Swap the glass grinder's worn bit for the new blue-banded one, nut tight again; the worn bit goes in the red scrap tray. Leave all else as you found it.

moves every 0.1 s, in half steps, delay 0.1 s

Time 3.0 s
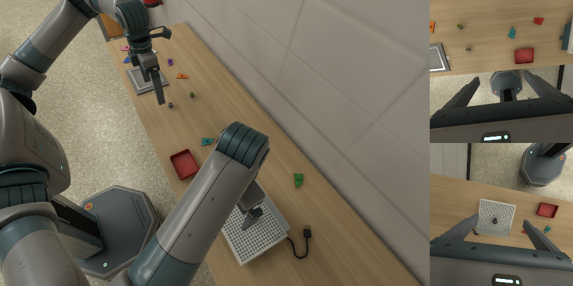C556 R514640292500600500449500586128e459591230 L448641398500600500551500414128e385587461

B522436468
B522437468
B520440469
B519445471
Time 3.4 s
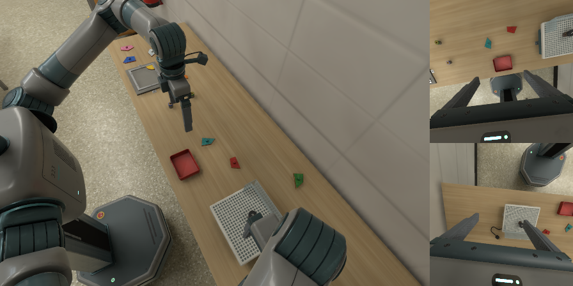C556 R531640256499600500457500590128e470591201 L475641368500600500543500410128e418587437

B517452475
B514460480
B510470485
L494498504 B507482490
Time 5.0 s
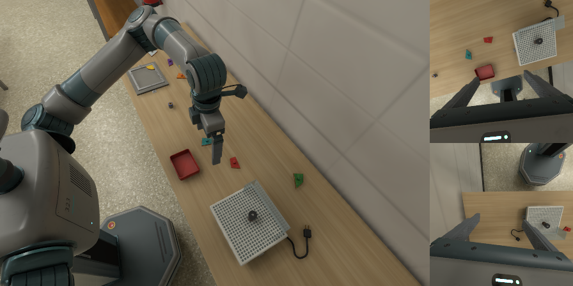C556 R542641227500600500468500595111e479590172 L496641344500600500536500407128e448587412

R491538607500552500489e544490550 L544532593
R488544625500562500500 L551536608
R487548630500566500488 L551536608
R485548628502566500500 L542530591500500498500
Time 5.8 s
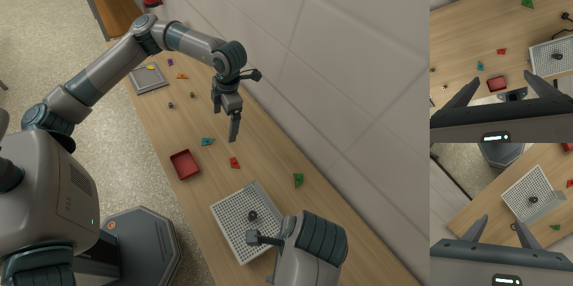C556 R538657266500600499537501593067e493585192 L509651370500600499535499406128e445598423

R487548630502566500489e549496604
R487550628502566500500e541490611
R486554624502568500495e538494613
R489572607502570498500e533504604
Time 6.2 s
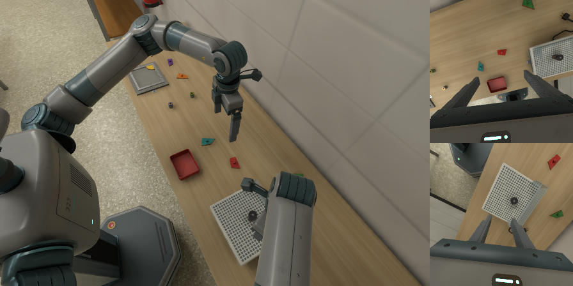C556 R536666288500600499569501572050e501584210 L510651370500600500535500407128e445598424

R491586585502570498500e532516590
R494586551502560498500e525522560
R496572524504544498500e519522535
R499544506504526500500
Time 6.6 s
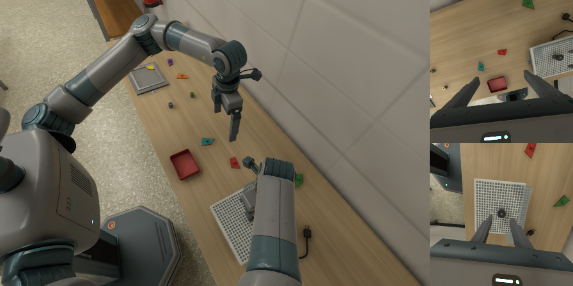C556 R535680302500600499591501540051e506585226 L510651370500600500535500407128e445598424

R498520500502512500500
hold
hold
hold
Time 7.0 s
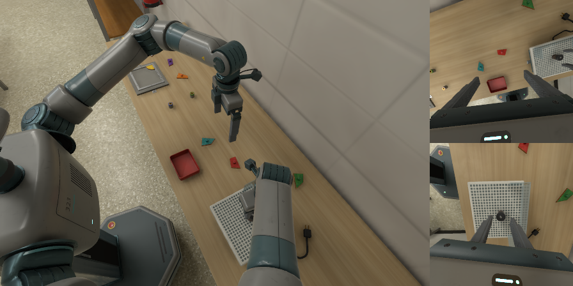C556 R535684302500600500594500533051e507587227 L510651370500600500535500407128e445598424

hold
hold
R496496496 L496498498
L496496498
hold
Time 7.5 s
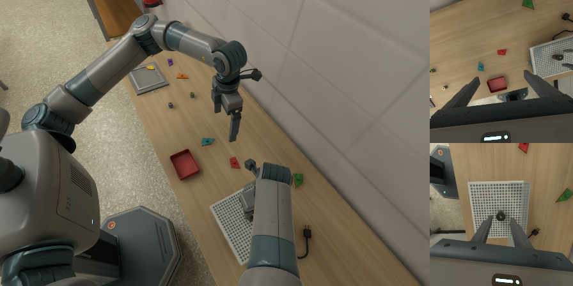C556 R535684302500600500594500533051e507587227 L510651370500600500535500407128e445598424

hold
hold
R496518502
R496538502
R494552502
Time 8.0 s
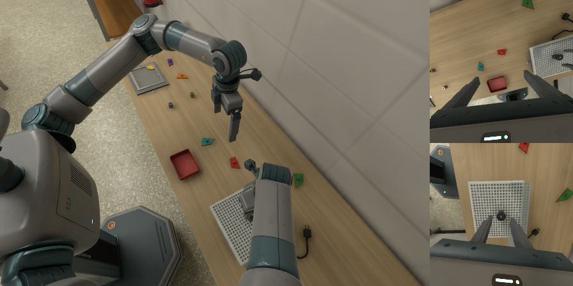C556 R535685302500600500594500533051e508588227 L509651370500600500535500407128e445598424

R498550502
R496534502
hold
hold
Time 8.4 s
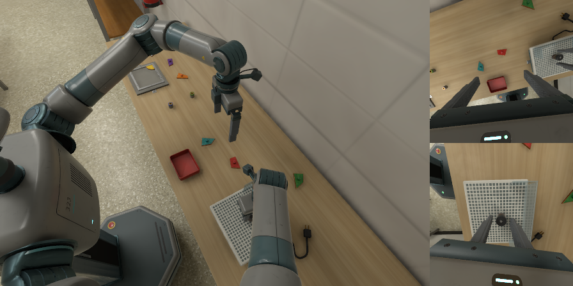C556 R535693302500600499594501533051e509591228 L510651370500600500535500407128e445598424

R498498500500500500460
R498498498500500500460
R498498500500500500460
R498498500500500498490
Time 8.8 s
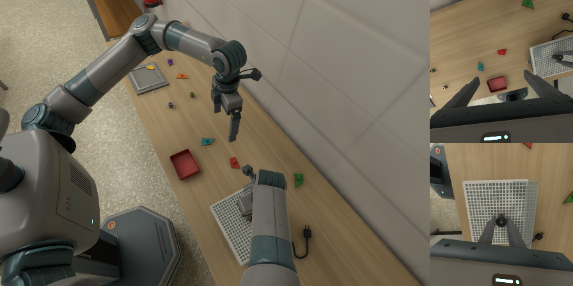C556 R534693302500600499594500533029e509591228 L509651370500600500535500407128e445598424

R498498500500500498490
R498498500500500500490
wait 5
R498498500500458500500e511532489
R498498500500416500500
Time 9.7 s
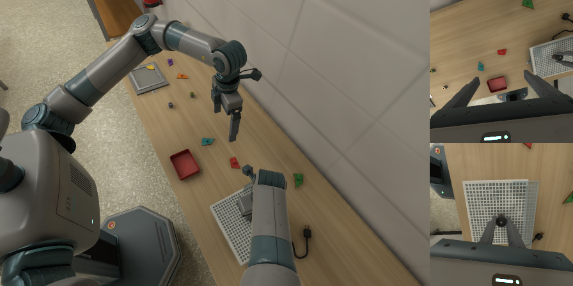C556 R534693302500600499593500537028e510592228 L509651370500600500535500407128e445598424

R498498500500380500500
R498498500500366500500
R498498500500362500500e509532489
R498498500500360500500
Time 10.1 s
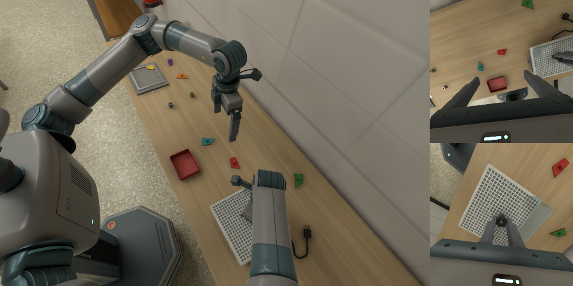C556 R534693302500600499553500585028e511598225 L510651370500600500535500407128e445598424

R498498500500360500500
R498498500500358500500e508528495
R498498500500358500500
R498498500498358500500
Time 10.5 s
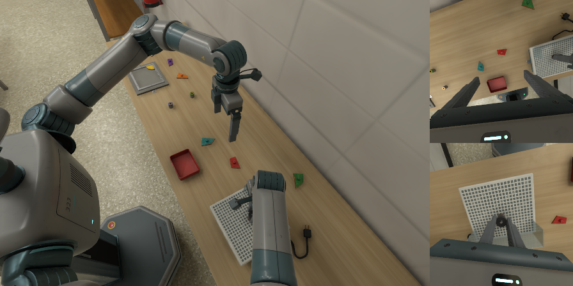C556 R534693302500600500473500596028e512603223 L510651370500600500535500407128e445598424

R498498500498358500500e508526503
R498498502498358500500
R498498502498358500500e506520503
R498498502500358500500
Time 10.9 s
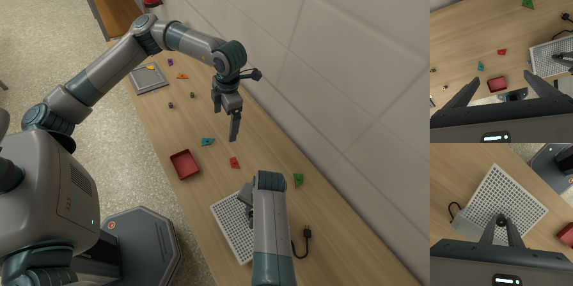C556 R534693302500600500410500544028e513606222 L510651370500600500535500407128e445598424

R498498502500358500500e504516502
R498498502500358500500
R498498502500358500500
R498498502500360500500e504518502
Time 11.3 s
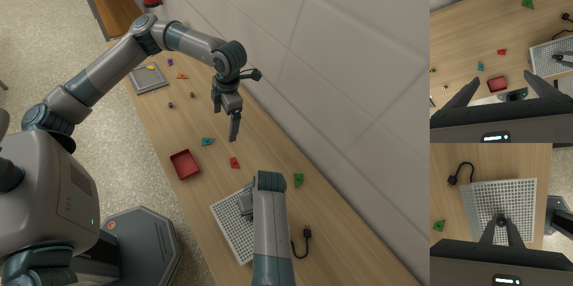C556 R535693302500600500407500463028e514609221 L509651370500600500535500407128e445598424

R498498502498360500500
R496498502498358500500
R496498500498358500500e504516504
R496498500498358500500
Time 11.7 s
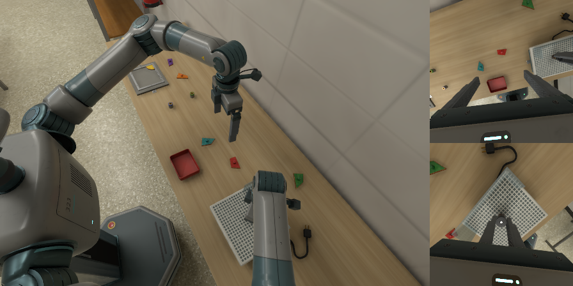C556 R535693302500600500465500406028e514612220 L510651370500600500535500407128e445598424

R496498500498358500500
R496498500498360500500e504516506
R496498500498368500500
R496498500498382500500
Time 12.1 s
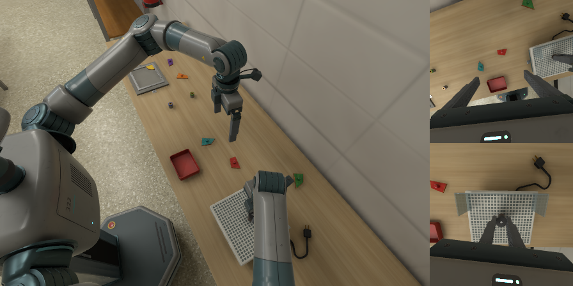C556 R535693302500600500545500411028e515615220 L510651370500600500535500407128e445598424

R498498500498418500500e503506508
hold
hold
hold
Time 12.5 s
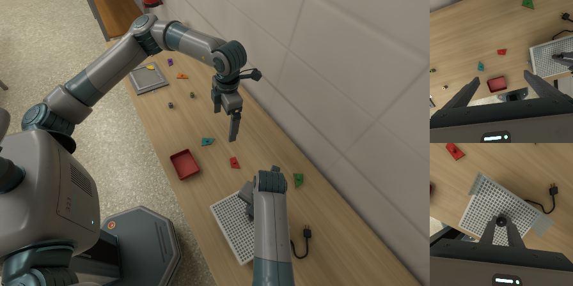C556 R535693302500600500579500439028e515616220 L509651370500600500536500407128e445598424

hold
R498498500500500498510
hold
hold
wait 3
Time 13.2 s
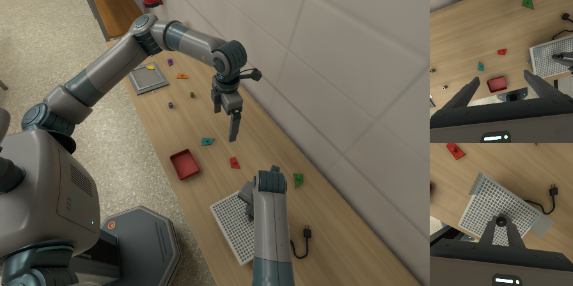C556 R535693302500600500580500440031e515616220 L510651370500600500535500407128e445598424

hold
hold
R498498500500506500500
R498498500500540500500
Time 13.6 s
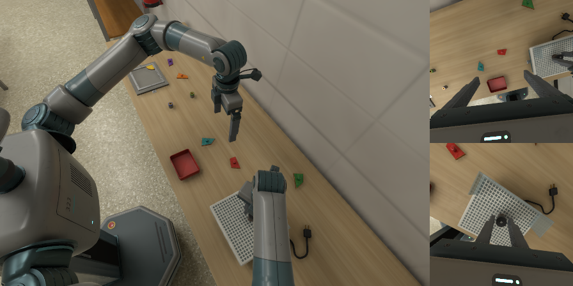C556 R535693302500600500580500440038e515616220 L509651370500600500535500407128e445598424

R498498500500582500500
R496498500500616500500e501492506
R496498500500632500500
R496496500500638500500e499484506
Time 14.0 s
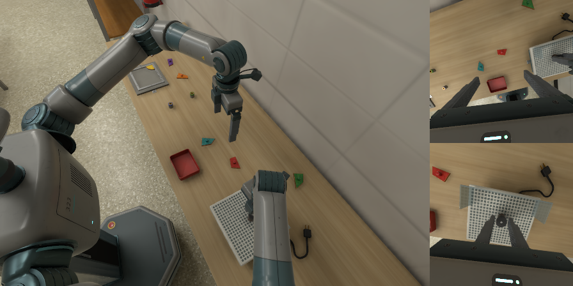C556 R535693302500600500534500406038e515615220 L510651370500600500535500407128e445598424

R498498500500640500500
R498496498500642500500e499486506
R498498500500642500500
R498498500500642498500e499484506
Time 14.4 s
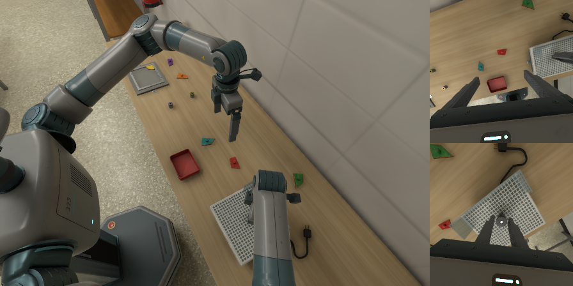C556 R535693302500600500453500412038e514612221 L510651370500600500536500407128e445598424

R498498500500642498500
R498498500500642500500e499484510
R498498500502642500500
R498498498500640500500e497482506
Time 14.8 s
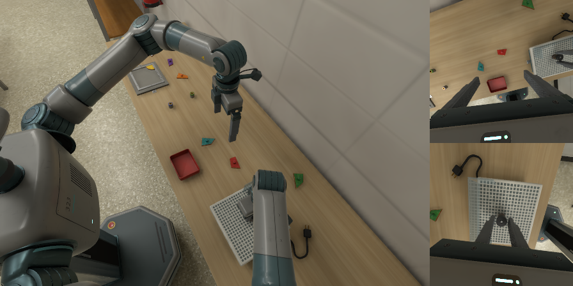C556 R535693302500600500406500465038e514610221 L509651370500600500535500407128e445598424

R498496498500640500500
R498496500500640500500e497480510
R496498502500642500500
R496498500500642500500
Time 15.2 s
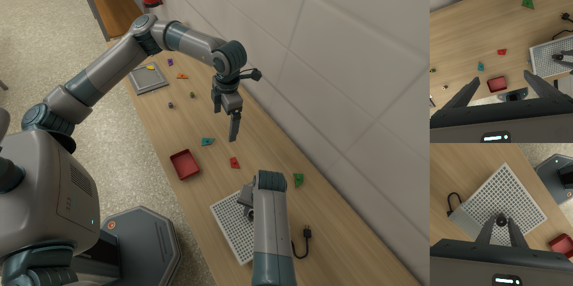C556 R535693302500600500411500546038e513607222 L509651370500600500535500407128e445598424

R498498500500642500500e497482510
R498498498500642500500
R498498500500642500500e495476512
R498498500502642498500
